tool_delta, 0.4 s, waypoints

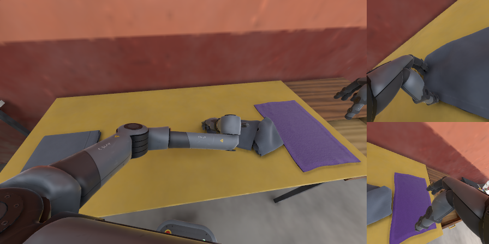R 559 312 353, 1 100 0, 46 0 89, 93, tips 16 -8 123, 29 101 125, 6 102 125, -18 102 121. L 159 587 439, 0 100 1, 34 1 -94, 69, tips 17 -4 123, 27 -90 125, 6 -90 124, -16 -90 121. Base. Head 9 49. Camera 793, 0 75 66, 100 0 0

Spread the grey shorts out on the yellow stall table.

R499501501501500499501t500500500i500500500m500499500r500499500 L500500499499500500501t500500500i500500499m500499500r500500500 B500500500 E505497
